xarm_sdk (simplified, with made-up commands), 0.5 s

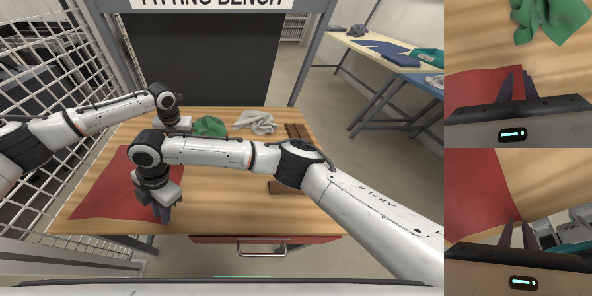R 288 180 898, -21 14 -97, -56 -83 0, 24. L 570 167 894, 13 -1 -99, -7 -100 0, 25. Base. Head 0 49. Camera 148 0 1369, 66 0 -75, 0 -100 0
right.set_servo_cartesian([287.5, 180.0, 897.8, 179.8, 14.6, -34.4])
right.set_gripper_position(156)
left.set_servo_cartesian([569.7, 167.4, 894.3, 179.9, -7.7, -4.0])
left.set_gripper_position(164)
base.move(0.0, 0.0, 0.0)
head.move(0.0, 48.7)

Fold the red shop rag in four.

right.set_servo_cartesian([285.8, 190.6, 896.0, 180.1, 15.1, -37.7])
left.set_servo_cartesian([571.1, 169.1, 893.5, 179.9, -7.7, -3.2])
base.move(-0.1, 0.0, 0.0)
head.move(0.0, 48.6)
